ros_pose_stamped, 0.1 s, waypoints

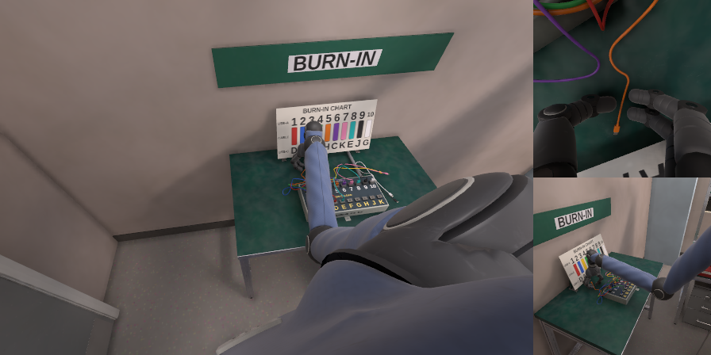R 692 -693 9, 2 2 -100, 83 55 2, 16, tips 0 -20 159, 15 19 160, -15 19 160. Base. Head -35 50. Camera 119 -52 954, 52 -36 -77, -57 -82 0
pose: {position: {x: 0.6917, y: -0.6927, z: 0.0091}, orientation: {x: 0.473, y: 0.881, z: 0.011, w: 0.003}}
gripper: {position: 0.0164}
thumb: {thumb_x: 0.0000, thumb_y: -0.0200, thumb_z: 0.1588}
index: {index_x: 0.0152, index_y: 0.0188, index_z: 0.1601}
middle: {middle_x: -0.0152, middle_y: 0.0188, middle_z: 0.1601}
base: {forward: 0.0000, left: 0.0000, turn_left: 0.000}
head: {pan: -0.610, tilt: 0.874}

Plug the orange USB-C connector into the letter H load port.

pose: {position: {x: 0.6916, y: -0.6927, z: 0.0028}, orientation: {x: 0.477, y: 0.879, z: 0.010, w: 0.007}}
thumb: {thumb_x: 0.0000, thumb_y: -0.0210, thumb_z: 0.1582}
index: {index_x: 0.0152, index_y: 0.0187, index_z: 0.1601}
middle: {middle_x: -0.0152, middle_y: 0.0186, middle_z: 0.1602}
base: {forward: 0.0003, left: 0.0006, turn_left: 0.000}
head: {pan: -0.607, tilt: 0.873}
